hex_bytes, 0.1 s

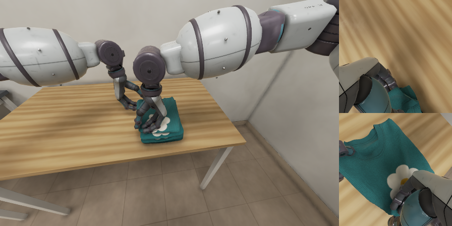R -113 353 313, -60 76 -25, 69 65 30, 14, tips 21 41 153, 30 76 155, 6 75 155. L -151 354 484, 70 71 9, 70 -71 8, 42, tips 22 -28 153, 30 -90 155, 6 -91 154. Base. Head -10 42. Camera 1250, 0 67 74, 100 0 0

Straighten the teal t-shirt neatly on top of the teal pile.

800800800800800800DF78008008008008008008008008007FC7F57E58008008009CA80080080080080080080081080C800800800800800
